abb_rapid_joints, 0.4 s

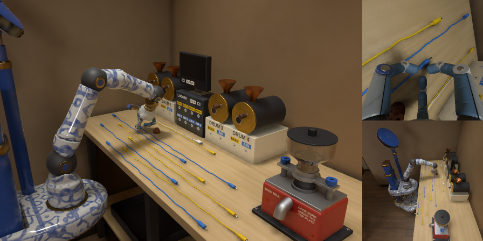R joints 0 22 11 95 38 64 -41, 513 220 23, -3 61 -79, 85 43 31, 20, tips 0 -18 133, 15 9 133, -16 9 132. Torso joints 277. Base. Camera -171 -1165 599, 52 78 -34, 83 -56 -1
MoveAbsJ [0.0,22.3,10.5,94.9,38.0,63.7,-40.5], vmax, fine, tool0;
g_MoveTo 19.6;
Set_thumb [0.0,-17.6,132.8];
Set_index [14.9,8.7,132.8];
Set_middle [-16.0,9.5,132.5];
Set_torso [276.9];
Set_base [0.0,0.0,0.0];

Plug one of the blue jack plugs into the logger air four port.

MoveAbsJ [-0.9,24.1,11.1,95.4,38.3,61.1,-41.3], vmax, fine, tool0;
g_MoveTo 10.1;
Set_thumb [0.0,-13.3,132.4];
Set_index [10.0,6.0,132.3];
Set_middle [-10.7,6.7,132.2];
